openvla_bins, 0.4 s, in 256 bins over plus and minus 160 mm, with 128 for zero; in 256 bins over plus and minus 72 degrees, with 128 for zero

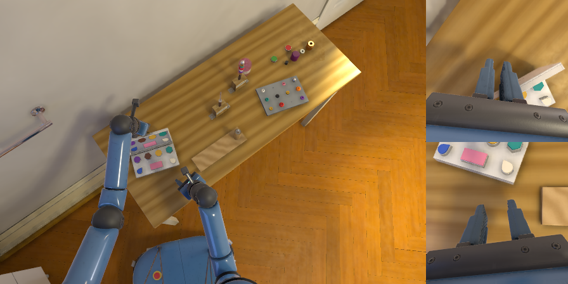R -125 150 1254, -46 -19 87, 68 -70 21, 34. L -286 -67 1269, 12 -4 99, 93 36 -10, 14. Base. Camera 2089, 1 -28 -96

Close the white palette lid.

128 128 128 128 128 128 93 133 142 119 128 128 128 39 128 128 128
